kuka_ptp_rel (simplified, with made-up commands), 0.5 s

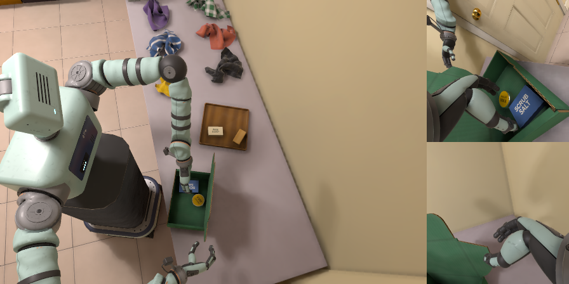R joints 74 86 -98 108 78 11 76, 517 -254 203, 17 85 -50, 98 -19 0, 36, tips 13 15 104, 18 64 105, 3 64 105. L joints 111 32 -130 108 2 -15 97, 431 1 93, 27 3 -96, -11 99 1, 67, tips 13 1 104, 18 -79 105, 4 -79 105. Torso joints 320. Base. Camera 456 -299 1180, 5 42 -91, 99 10 10

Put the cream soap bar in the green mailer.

R: PTP_REL {A1 -0.04, A2 0.08, A3 0.05, A4 0.10, A5 0.07, A6 0.00, A7 -0.11}
R: GRIP(36.7)
L: PTP_REL {A1 -3.02, A2 15.26, A3 -1.09, A4 -2.03, A5 -8.48, A6 17.87, A7 -9.39}
L: GRIP(66.8)
